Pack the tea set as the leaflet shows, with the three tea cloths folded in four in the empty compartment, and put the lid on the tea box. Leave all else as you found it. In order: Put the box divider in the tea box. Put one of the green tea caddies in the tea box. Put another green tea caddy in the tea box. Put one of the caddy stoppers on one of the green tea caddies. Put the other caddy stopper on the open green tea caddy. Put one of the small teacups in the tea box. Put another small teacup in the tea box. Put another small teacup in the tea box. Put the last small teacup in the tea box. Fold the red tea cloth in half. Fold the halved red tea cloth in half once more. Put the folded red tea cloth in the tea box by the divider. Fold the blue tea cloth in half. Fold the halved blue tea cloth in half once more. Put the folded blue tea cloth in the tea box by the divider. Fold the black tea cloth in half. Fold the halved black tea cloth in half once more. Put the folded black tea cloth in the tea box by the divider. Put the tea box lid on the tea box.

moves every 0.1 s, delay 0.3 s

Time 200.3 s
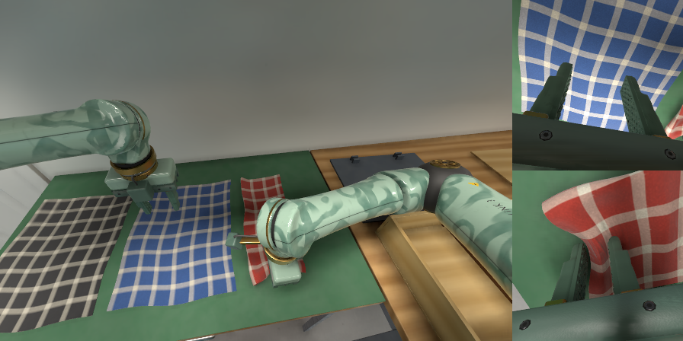C546 R513625293499600508483492598013e583573308 L450602315500600500599500516051e390539274 E490546

R500502504500500500500
hold
hold
R500502502
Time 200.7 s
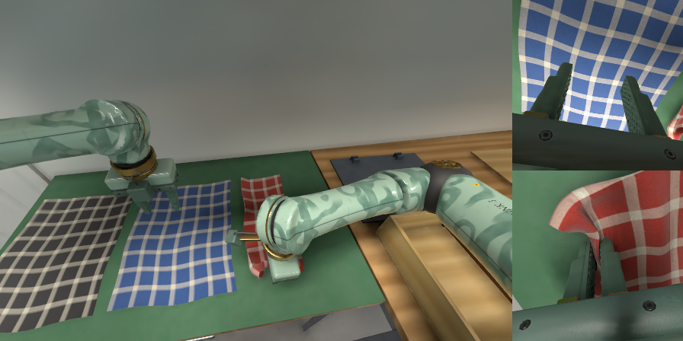C546 R513625294498600508483492598008e584573308 L450602315500600500599500516051e390539274 E490546

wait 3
R500501503
R500499503
R499495504
R499491504
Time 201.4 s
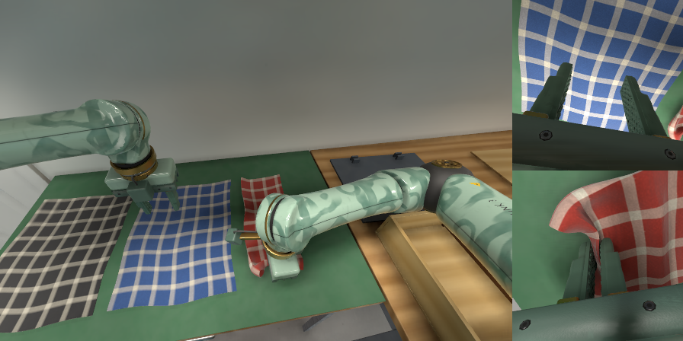C546 R513625295499600508483492598008e584573308 L450602315500600500599500516051e390539274 E490546

R499487505
R499485505
R499485507
R499486509499500500500
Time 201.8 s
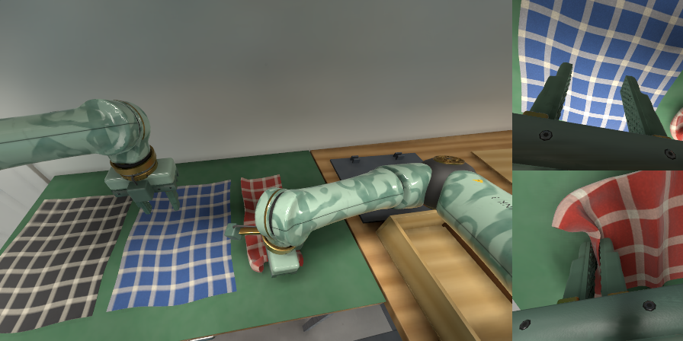C546 R513622297499600509483491598008e584570309 L450602315500600500599500516051e390539274 E490546

R499486512
R499486513498501500500
R499486514
R498486514498500500500
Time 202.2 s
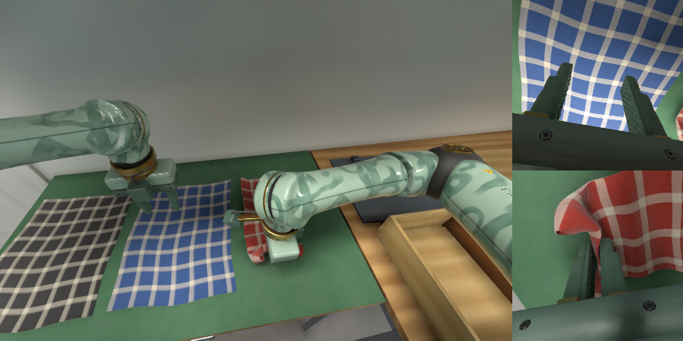C546 R512616301499600508483492598008e584565311 L450602315500600500599500516051e390539274 E490546

R499487514
R499487514498500499500e499494502
R499487515
R498487515498500500500
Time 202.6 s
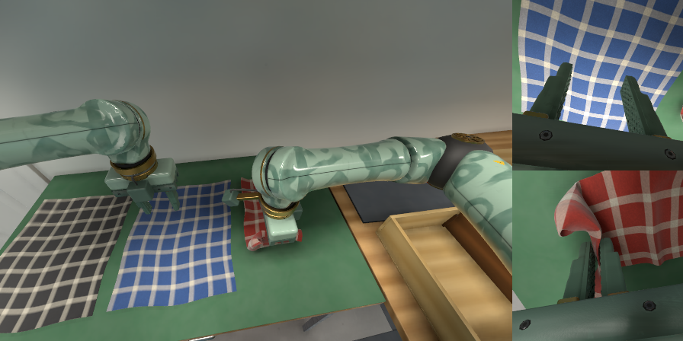C546 R512610307499600505484495599008e584560312 L450602315500600500599500516051e390539274 E490546

R498486514498500500500
R499486514
R499488515498500499500
R499490515
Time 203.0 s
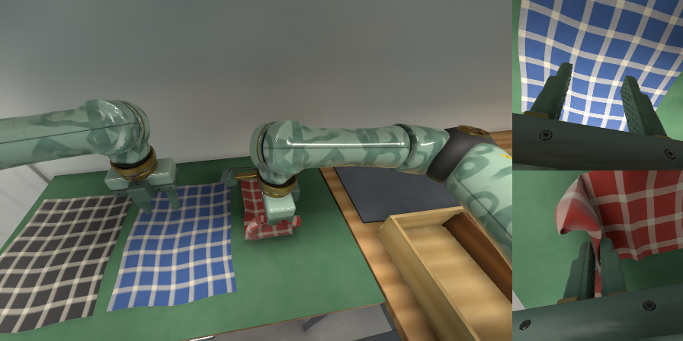C546 R511605313500600502484498599008e583557313 L450602314500600500599500516051e390539274 E490546

R499494516497500500500
R499497517497500500500
R499499518496500499500
R498501518496500499500
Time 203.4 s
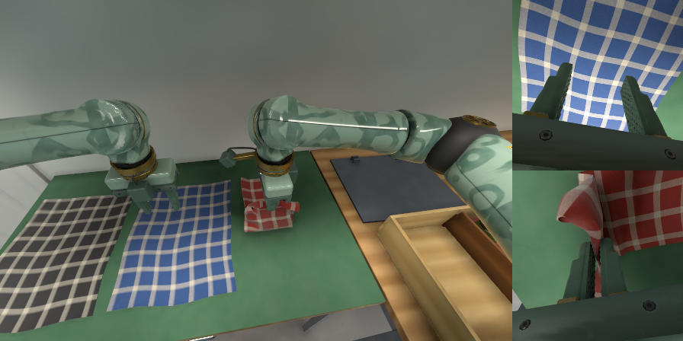C546 R511601319500600499483501599008e582554314 L450602315500600500599500516051e390539274 E490546

R498503518496500499500
R499505517497501500500
R499508516497501500500
R499510515497500500500
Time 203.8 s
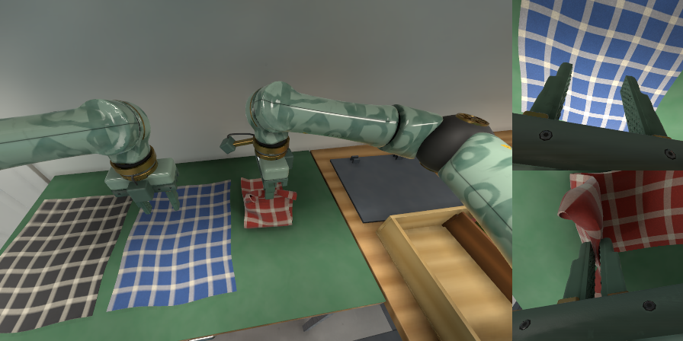C546 R510601327502600493483508598008e579554314 L450602315500600500599500516051e390539274 E490546

R498512514497500499500
R498513513498500499500
R499513513498500499500
R499512514497500500500
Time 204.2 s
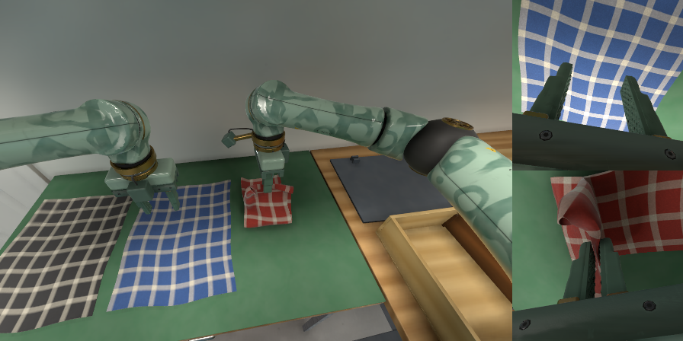C546 R509605334502599487484513598008e575557315 L450602314500600500599500516051e390539274 E490546

R499513514497500500500
R499513514497500500500
R499512513498500499500
R499511512498500499500
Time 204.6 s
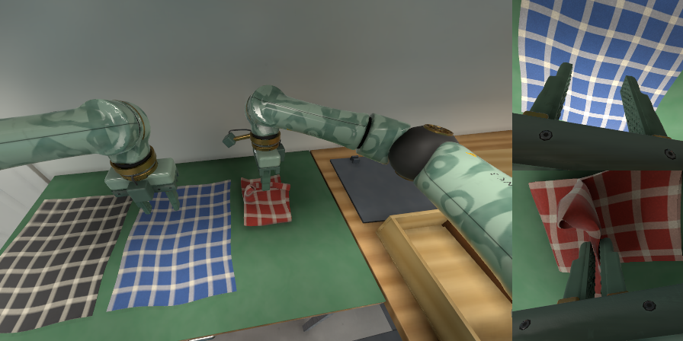C546 R508611340503598483484517597008e570560315 L450602314500600500599500516051e390539274 E490546

R499511511498500500500
R498510510498500500500
R499509510498500500500
R499509509498500500500
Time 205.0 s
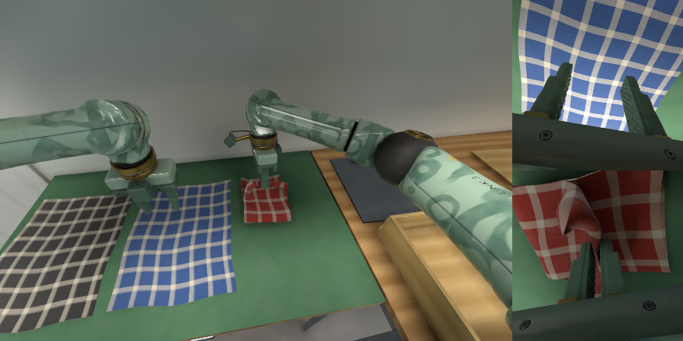C546 R508616346504598479484521596008e564562314 L450602315500600500599500516051e390539274 E490546

R499508507498500499500
R499506506
R500504504499500500500
R500503502
